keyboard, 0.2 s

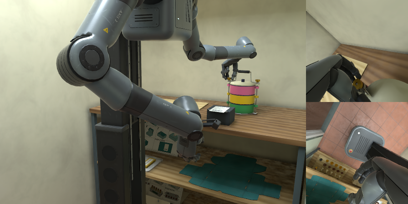R 158 358 879, 46 36 81, -38 91 -18, 35, tips 17 21 124, 26 72 125, 6 73 124, -15 73 121. L 463 199 1590, 0 100 -1, 54 -1 -84, 24, tips 17 -27 123, 25 -67 124, 6 -68 124, -13 -41 58. Base. Camera 1244, 0 21 98, 100 1 0

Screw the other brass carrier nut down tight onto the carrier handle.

R> x1 L> d1 q1 z3 thumb 0 1 0 index 0 -1 0 middle 0 -2 0 ring 0 1 3
